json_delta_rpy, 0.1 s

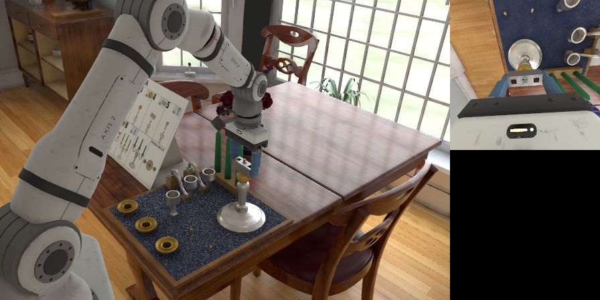R 568 293 186, 0 0 -100, -27 96 0, 67. Base. Camera 109 -573 787, 37 79 -49, 91 -41 3

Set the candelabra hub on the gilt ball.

{"arm": {"position": {"x": 0.1, "y": 0.1, "z": -0.3}, "grip": 0.73}}
